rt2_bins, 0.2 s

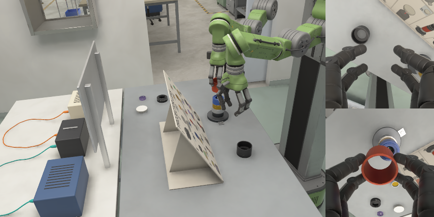R 494 103 1025, -1 -1 -100, 66 75 -1, 43, tips 19 -29 147, 18 30 146, -18 30 146, -18 -30 146. L 540 339 1032, -1 0 -100, 43 -90 0, 42, tips 18 29 147, 18 -29 147, -18 -29 146, -18 29 147. Base. Camera 982 1182 1625, -17 -83 -53, -96 25 -8

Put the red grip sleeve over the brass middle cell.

0 134 140 123 127 128 128 198 128 128 128 128 128 128 128 128 128 128 128 128 128 128 128 128 128 128 170 128 128 128 128 128 128 128 128 128 128 128 128 128 128 128
